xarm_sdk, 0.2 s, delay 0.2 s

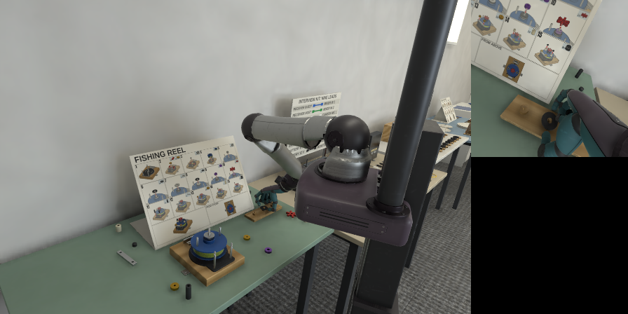R 371 -349 18, 11 27 -95, 93 -38 0, 29, tips 16 16 107, 16 77 108, 6 44 74, -10 40 66, -22 39 60. Base. Camera 17 857 732, 36 -86 -35, -91 -41 6
arm.set_servo_cartesian([370.8, -348.7, 18.3, 179.9, -17.3, 67.9])
arm.set_gripper_position(256)
arm.move_thumb(15.9, 16.5, 106.8)
arm.move_index(16.2, 77.2, 107.6)
arm.move_middle(6.3, 43.6, 74.2)
arm.move_ring(-9.8, 40.2, 66.1)
arm.move_little(-21.6, 39.0, 59.6)
base.move(0.0, 0.0, 0.0)

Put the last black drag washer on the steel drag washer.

arm.set_servo_cartesian([370.7, -348.7, 18.3, 179.9, -17.2, 68.0])
arm.set_gripper_position(178)
arm.move_thumb(16.9, 21.5, 106.8)
arm.move_index(16.7, 69.7, 107.7)
arm.move_middle(6.3, 43.6, 74.3)
arm.move_ring(-9.9, 40.6, 65.4)
arm.move_little(-21.5, 39.0, 59.7)
